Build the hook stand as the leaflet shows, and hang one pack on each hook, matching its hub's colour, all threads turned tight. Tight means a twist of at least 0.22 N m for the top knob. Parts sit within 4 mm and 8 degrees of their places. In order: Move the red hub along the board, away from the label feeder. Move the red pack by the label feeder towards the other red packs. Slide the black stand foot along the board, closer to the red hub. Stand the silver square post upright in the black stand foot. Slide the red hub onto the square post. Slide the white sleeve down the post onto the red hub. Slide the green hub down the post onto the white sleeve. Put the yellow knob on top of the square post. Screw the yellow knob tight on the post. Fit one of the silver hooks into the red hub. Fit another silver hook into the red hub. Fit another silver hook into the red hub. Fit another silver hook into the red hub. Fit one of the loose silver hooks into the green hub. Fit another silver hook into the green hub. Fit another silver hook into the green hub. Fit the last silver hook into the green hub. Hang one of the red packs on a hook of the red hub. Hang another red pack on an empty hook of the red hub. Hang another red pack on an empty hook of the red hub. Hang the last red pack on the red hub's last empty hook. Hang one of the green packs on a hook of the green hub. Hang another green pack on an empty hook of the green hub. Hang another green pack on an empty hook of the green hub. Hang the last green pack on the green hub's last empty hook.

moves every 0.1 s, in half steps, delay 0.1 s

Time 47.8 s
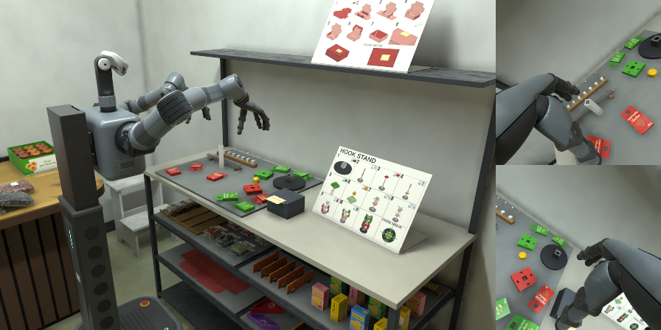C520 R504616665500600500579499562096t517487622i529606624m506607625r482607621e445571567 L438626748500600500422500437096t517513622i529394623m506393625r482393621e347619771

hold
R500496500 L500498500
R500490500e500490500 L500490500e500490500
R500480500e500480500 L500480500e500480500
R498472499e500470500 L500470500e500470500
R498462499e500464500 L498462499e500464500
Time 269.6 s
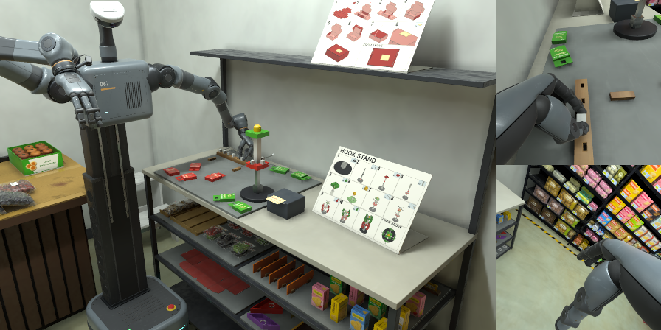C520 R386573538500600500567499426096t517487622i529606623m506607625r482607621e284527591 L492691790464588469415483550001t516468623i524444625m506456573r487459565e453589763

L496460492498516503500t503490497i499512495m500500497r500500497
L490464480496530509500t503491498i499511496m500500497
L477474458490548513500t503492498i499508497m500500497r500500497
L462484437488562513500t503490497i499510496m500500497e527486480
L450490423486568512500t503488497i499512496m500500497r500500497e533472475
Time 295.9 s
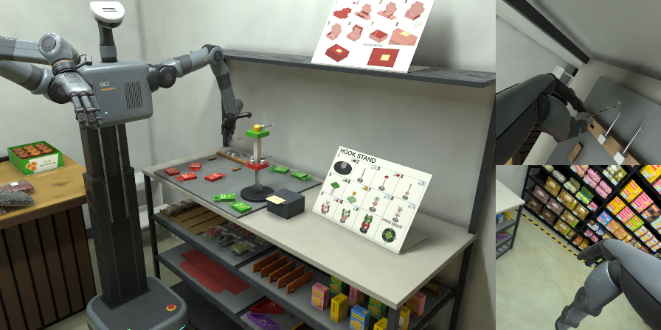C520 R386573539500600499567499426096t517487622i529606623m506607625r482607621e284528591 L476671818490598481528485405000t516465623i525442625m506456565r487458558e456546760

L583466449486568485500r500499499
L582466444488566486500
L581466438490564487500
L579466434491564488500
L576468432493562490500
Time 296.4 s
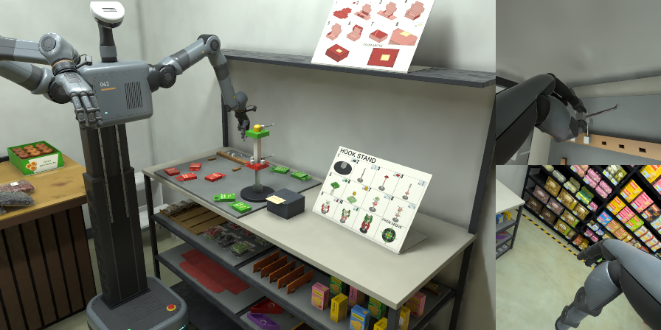C520 R386573539500600500567499426096t517487622i529606623m506607625r482607621e284528591 L498662802488597477465474410000t515465623i525442625m506455564r486457557e454536757

L571468428494562491500
L566466422496562489500e483482502
L560464415497562488500e474486515
L553464412497562488500
L546462412498562486500
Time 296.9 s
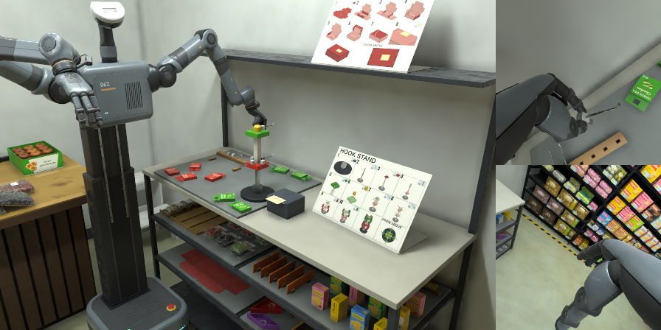C520 R386573538500600500567499426096t517487622i529606623m506607625r482607621e284528591 L516653781485597482419477447000t515465623i525442625m506455564r486457557e449531758

L539462407498562486500
L532460404499564484500t505488496i499513495
L521460401500564483500t504490497i499511496
L511458398499566482500t505488496i499513495
L500458403500566480500t504489497i499512496
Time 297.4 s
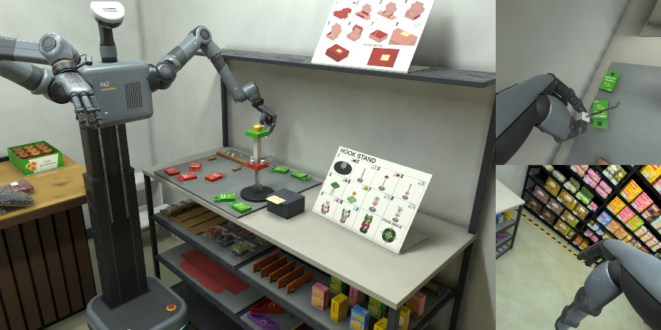C520 R386573538500600500567499426096t517487622i529606623m506607625r482607621e284528591 L525643755490599490401490503000t516465623i525442625m506455564r486457557e441530763

L488456406500566480500t504488496i499513495
L478458409500568480500t504486495i499515494
L469460415500568480500t503485495e473496513
L461460419498568479500e474498511
L455462427498568479500
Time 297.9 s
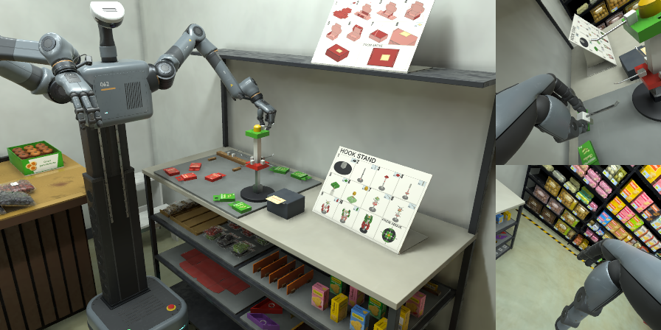C520 R386573538500600500567499426096t517487622i529606623m506607625r482607621e284528591 L520631731505600494422507562000t516465623i525442625m506455564r486457557e434529766

L450464433499568482500
L445464439499568484500
L443466445499568484500
L444468451501568486500
L448470456502568487500
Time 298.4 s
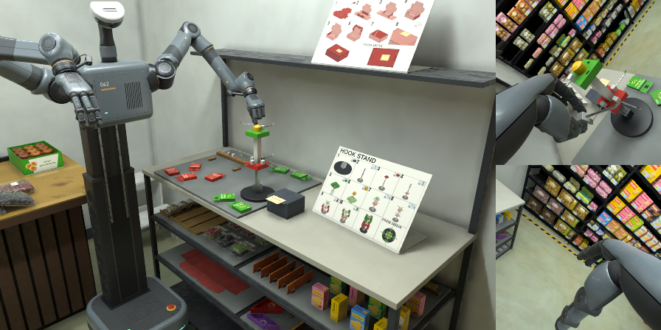C520 R386573538500600500567499426096t517487622i529606623m506607625r482607621e284528591 L507621713517598487477517596000t516465623i524442625m506455564r486457557e430525765

L457470461506570489500
L466472462507568490500
L482474457509562492500
L497476453509550494500
L512484457506530499500
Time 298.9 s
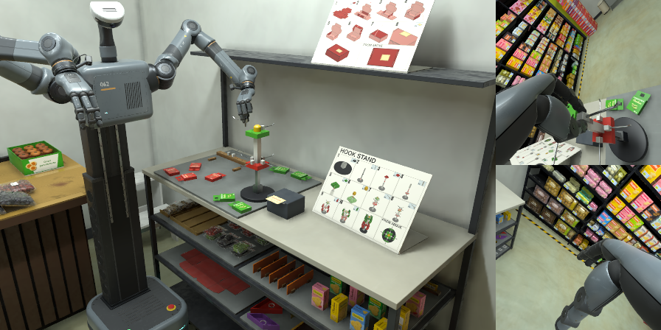C520 R385573539501600499567499426096t517487622i529606623m506607625r482607621e284528591 L498614701518597483538509592000t516465623i524442625m506455564r486457557e436525762

L519492467
L513496482
Lt504490498i499511496
Lt504495499i499507498
Lt504494499
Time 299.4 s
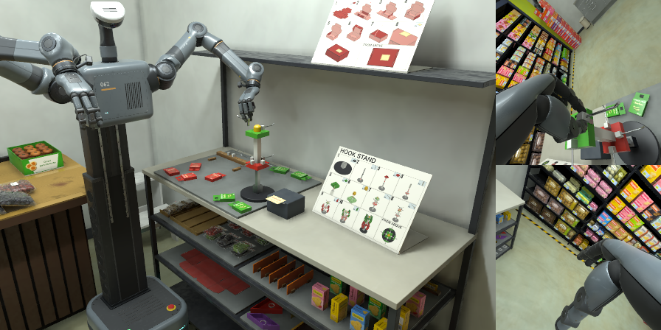C520 R386573539500600500567499426096t517487622i529606623m506607625r482607621e284528591 L501612696516597483545508589001t516466623i525442625m506455564r486457557e440527761

L501500498
L511504486t501493498
L522506474500498500500
L526508472
L521506476500496500500
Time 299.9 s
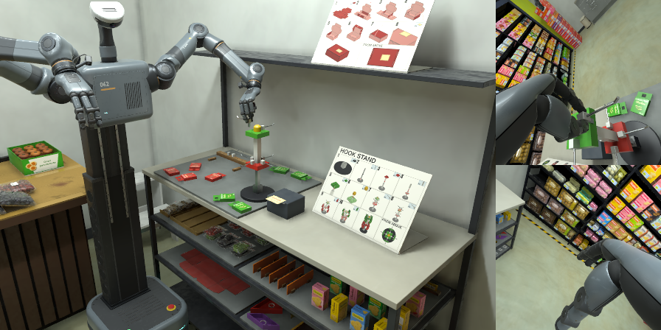C520 R386573538501600500567499426096t517487622i529606623m506607625r482607621e284528591 L504613692517597483544508589002t517466624i525441625m506455564r486457557e444529760

L511504486
L502502497
L499502502498500499500
L499504502
L500506500
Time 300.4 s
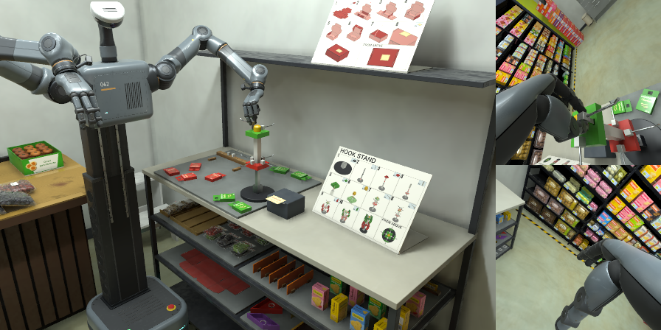C520 R385573539501600500567499426096t517487622i529606623m506607625r482607621e284528591 L506614690517597483543508590002t517466624i525441625m506455564r486457557e446531760

L500508500
L500508500
L500508500i499508497
Lt502491497i499510496
Lt502490497i499511496
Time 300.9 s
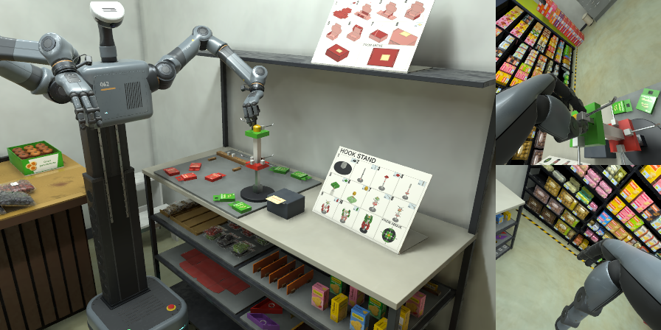C520 R385573538501600500567499426096t517487622i529606623m506607625r482607621e284528591 L506615690517597483543508590001t516466623i524442625m506455564r486457557e446531760

Lt503488496i499512495
L500506500t503486496i499514495
Lt504485495i499515494
L499504502
L499494502
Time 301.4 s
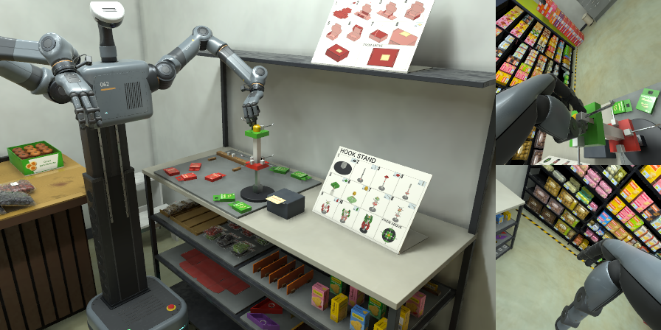C520 R385573539501600500567499426096t517487622i529606623m506607625r482607621e284528591 L506615690517597483543508590000t515466623i524442625m506455564r486457557e446531760

L498484503
L490484510t504487496i499512495e484494508
L480490520t503492498i499508497
L478496523t503494499i499506498
L482498521
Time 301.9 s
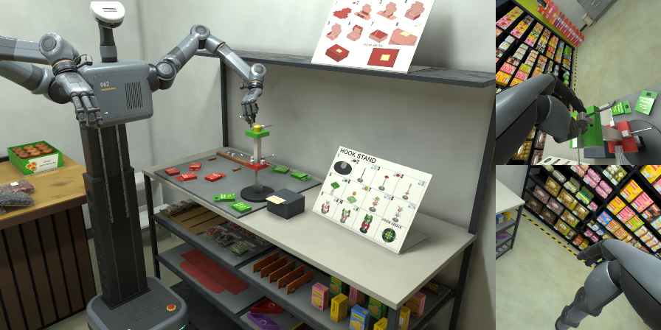C520 R386573538500600500567499426096t517487622i529606623m506607625r482607621e284528591 L503613693517597483543508590001t516466623i524442625m506455564r486457557e442528761

L490500510
hold
hold
hold
L510502490498506499500
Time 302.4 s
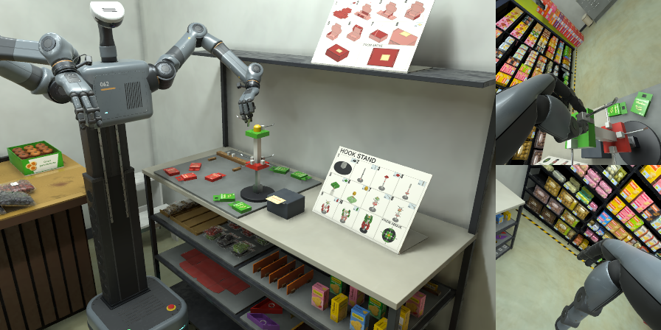C520 R386573538500600500567499426096t517487622i529606623m506607625r482607621e284528591 L501613695517597483543508590002t516467624i525442625m506455564r486457557e440528761

L517502480496510495500
L521504476495510494500
L518504479495508494500
L511504488
hold
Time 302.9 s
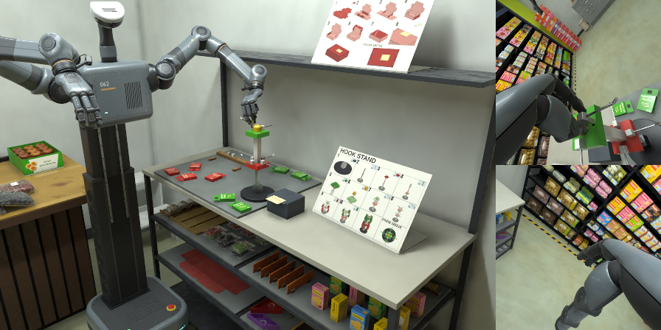C520 R386573538500600500567499426096t517487622i529606623m506607625r482607621e284528591 L506614690520596478550509586002t516467624i525442625m506455564r486457557e446531761

L499502502
L499504502
L500506500
L500508500
L500508500
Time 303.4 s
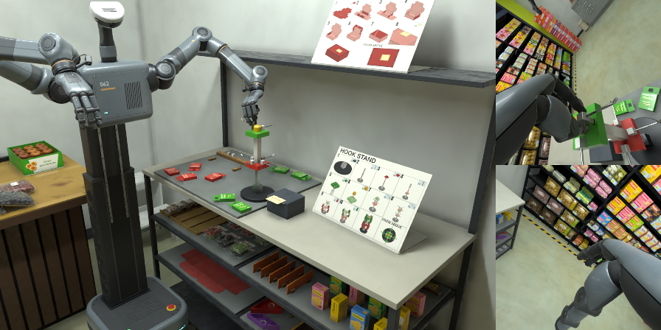C520 R385573539501600500567499426096t517487622i529606623m506607625r482607621e284528591 L506615690520595478550509586002t516467624i525442625m506455564r486457557e446532760

L500508500
hold
hold
hold
L500510500t501496499i500503499
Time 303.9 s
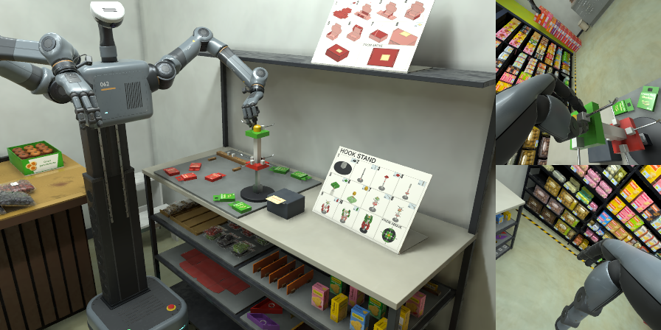C520 R386573539500600500567499426096t517487622i529606623m506607625r482607621e284528591 L506616690520596478550509586002t516467624i525442625m506455564r486457557e447532760

L500520500t500501500i500501500
L500516500500498500500i500499500
L500508500t500502500i500498500
Lt500502500i500498500
L497498500t500503500i500497500
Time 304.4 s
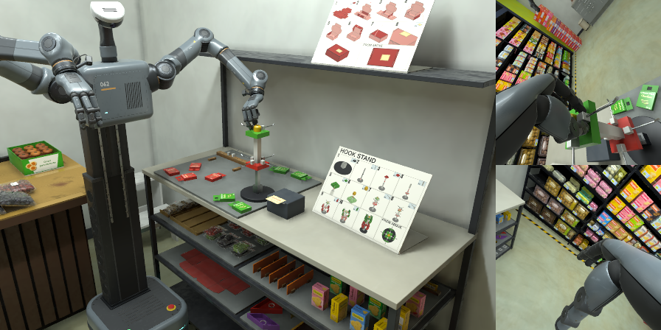C520 R386573539500600500567499426096t517487622i529606623m506607625r482607621e284528591 L506619690520595478549509587004t516468624i525440625m506455564r486457557e448533760

L492486507t501509500i501492500m500501504r500501504
L488472513t501512500i501489500m500501507r500502506
L478470523t501509500m500502508r500502507
L470476530t500505500m500500506r500501505
L471480533499494502500i500498500m500500504r500500504
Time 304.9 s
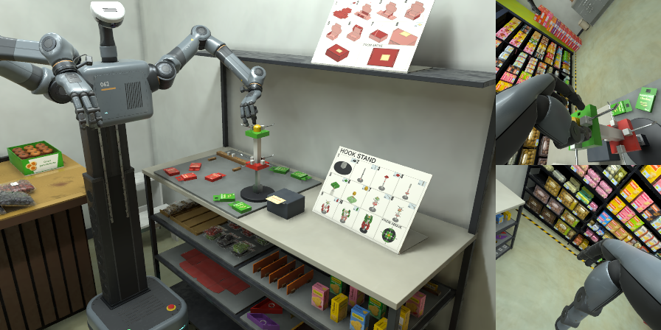C520 R386573538500600500567499426096t517487622i529606623m506607625r482607621e284528591 L502614693520596478549509587020t517479624i526429625m506457571r487460563e441528762

L475482531499486504500m500499503r500500503
L486490529497464510500
L498496526495442516500
L508502526497432520500
L516508529499432522500e468490503
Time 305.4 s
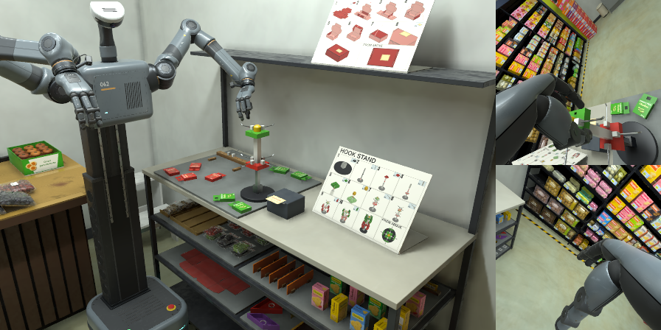C520 R386573539500600500567499426096t517487622i529606623m506607625r482607621e284528591 L498611701518597482518515597022t517481624i526427625m506456575r487460567e429522763

L522514534498432523500
L527518537498432523500e482502507
L531522543497432525500e488506509
L533524547497434525500e496504505
L532528554497434525500
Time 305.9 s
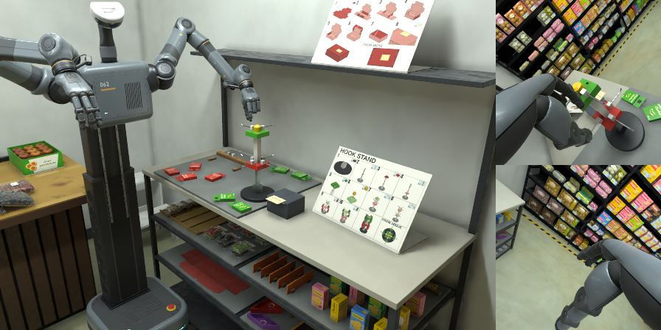C520 R386573538501600500567499426096t517487622i529606623m506607625r482607621e284528591 L505616712505599487453514587022t517481624i526427625m506456575r487460567e425522764

L533532557494434525500
L531536563494434525500
L528538566495434524500
L523540572495432524500
L520544577493432522500
